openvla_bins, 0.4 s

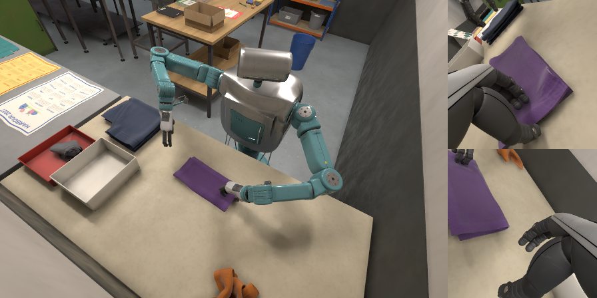R -254 -53 997, -7 64 76, -2 77 -64, 67, tips 15 6 124, 22 88 125, 4 88 126. L 32 211 939, -14 57 81, 83 51 -22, 36, tips 15 -21 124, 21 -72 125, 4 -72 125. Base. Camera 1684, 7 -61 -79

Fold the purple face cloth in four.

128 128 128 128 128 128 180 128 128 128 128 128 128 128 128 128 126 127 129 130 126 130 0 130 111 123 128 140 126 128 135 126 128 128 128
